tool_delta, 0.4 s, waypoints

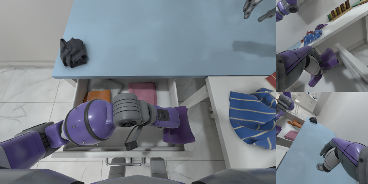R 384 264 371, -6 100 2, -94 -7 34, 30, tips 15 24 124, 21 70 126, 4 69 125, -13 70 122. L 110 461 42, 18 98 -6, -98 18 -5, 5, tips 13 -37 124, 19 -58 125, 4 -57 126, -12 -51 122. Base. Head 0 69. Camera 1251, 0 93 36, 100 0 0

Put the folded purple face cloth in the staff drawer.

R500500500500500500499t500500500i500500500m500500500r500500500 L494541560490505499495t505468485i501519492m501511495r500501500
